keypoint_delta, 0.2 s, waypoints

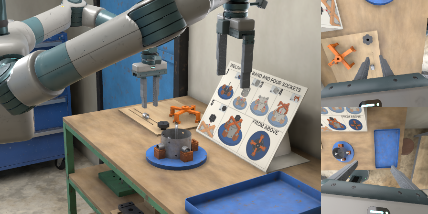R 198 388 1410, 0 100 0, 35 0 -94, 128. L -40 656 1986, -1 100 0, -87 -1 -50, 37. Camera 751, 0 32 95, 100 0 0

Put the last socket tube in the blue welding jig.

R500500500 L486519556500500501500500501
